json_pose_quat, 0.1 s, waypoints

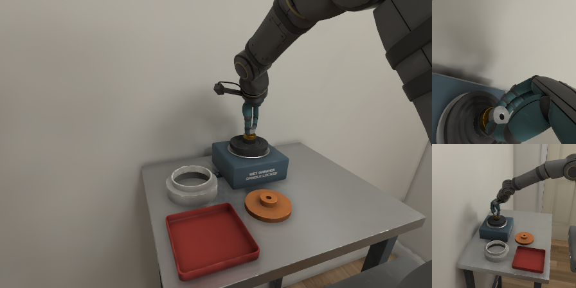R 593 -47 134, -1 1 -100, 78 -62 -2, 23, tips 15 22 104, 18 57 105, 3 58 105. Base. Camera 25 270 374, 85 -33 -41, -35 -94 2
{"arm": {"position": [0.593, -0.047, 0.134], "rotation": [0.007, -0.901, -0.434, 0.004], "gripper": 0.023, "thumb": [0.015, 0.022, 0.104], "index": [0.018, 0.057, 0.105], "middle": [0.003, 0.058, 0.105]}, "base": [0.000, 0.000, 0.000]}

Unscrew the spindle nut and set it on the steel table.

{"arm": {"position": [0.592, -0.049, 0.135], "rotation": [0.003, -0.670, -0.742, 0.005], "gripper": 0.009, "thumb": [0.012, 0.034, 0.101], "index": [0.017, 0.050, 0.103], "middle": [0.003, 0.055, 0.104]}}
